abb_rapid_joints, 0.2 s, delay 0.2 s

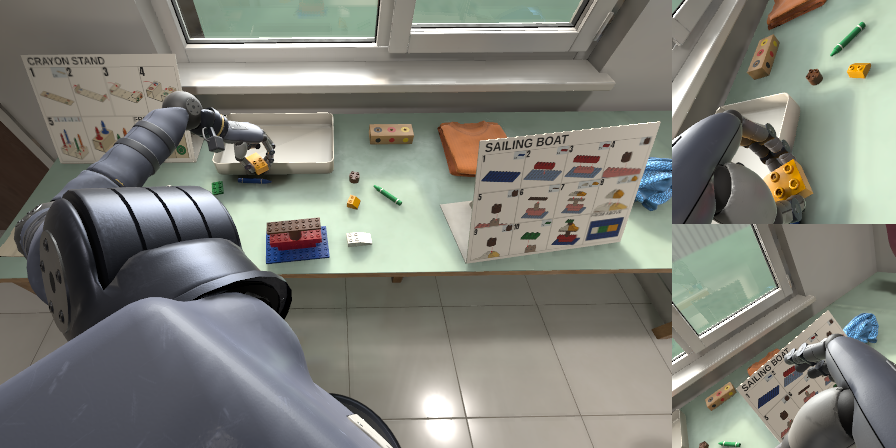R joints 47 26 -18 126 -124 83 -102, 500 -46 1236, 4 85 -53, 100 -2 3, 96, tips 15 -12 123, 21 106 124, 4 106 125, -13 107 122, -28 104 102. L joints -34 51 44 85 86 -60 -44, 342 629 885, 4 -3 -100, -99 12 -5, 26, tips 15 -28 124, 23 -69 125, 6 -68 124, -10 -43 56, -22 -41 51. Torso joints 754. Base. Head 49 54. Camera 98 55 1455, 38 44 -81, 75 -66 0
T_ROB_R: MoveAbsJ [46.7,25.7,-18.1,126.1,-123.6,83.2,-102.0], vmax, fine, tool0;
T_ROB_R: g_MoveTo 96.0;
T_ROB_R: Set_thumb [14.9,-12.0,123.1];
T_ROB_R: Set_index [21.1,105.6,124.2];
T_ROB_R: Set_middle [3.9,106.3,125.3];
T_ROB_R: Set_ring [-12.5,106.7,121.6];
T_ROB_R: Set_little [-28.1,104.4,102.2];
T_ROB_L: MoveAbsJ [-34.0,51.4,44.1,84.7,86.4,-60.3,-44.3], vmax, fine, tool0;
T_ROB_L: g_MoveTo 25.5;
T_ROB_L: Set_thumb [15.3,-28.1,123.6];
T_ROB_L: Set_index [23.1,-68.8,124.9];
T_ROB_L: Set_middle [6.2,-68.4,124.3];
T_ROB_L: Set_ring [-10.0,-43.4,55.8];
T_ROB_L: Set_little [-21.7,-41.4,51.2];
Set_torso [753.6];
Set_base [0.0,0.0,0.0];
Set_head [48.7,54.5];

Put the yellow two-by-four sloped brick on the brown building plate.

T_ROB_L: MoveAbsJ [-32.5,56.6,42.0,83.9,95.4,-73.7,-65.5], vmax, fine, tool0;
T_ROB_L: g_MoveTo 10.6;
T_ROB_L: Set_thumb [19.1,-60.1,110.6];
T_ROB_L: Set_index [21.3,-51.8,119.9];
T_ROB_L: Set_middle [5.6,-53.4,118.3];
T_ROB_L: Set_ring [-10.1,-43.7,55.5];
T_ROB_L: Set_little [-21.0,-40.6,52.0];
